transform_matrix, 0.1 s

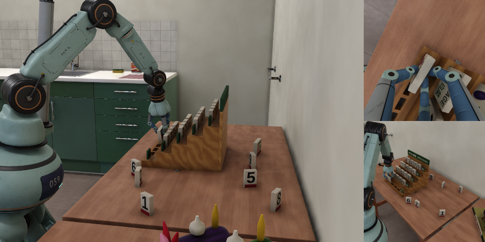R 342 438 895, 6 26 -96, 100 1 7, 16, tips 0 -22 147, 11 7 146, -12 7 146. Base. Camera 716 -1131 1333, -18 96 -24, 98 18 0
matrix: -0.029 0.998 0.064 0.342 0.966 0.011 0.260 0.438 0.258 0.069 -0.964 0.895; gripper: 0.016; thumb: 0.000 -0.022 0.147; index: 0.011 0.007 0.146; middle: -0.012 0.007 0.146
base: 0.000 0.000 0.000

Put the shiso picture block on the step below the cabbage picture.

matrix: -0.020 0.999 0.032 0.343 0.971 0.012 0.241 0.439 0.240 0.036 -0.970 0.889; gripper: 0.001; thumb: 0.000 -0.016 0.145; index: 0.008 0.004 0.144; middle: -0.008 0.003 0.144
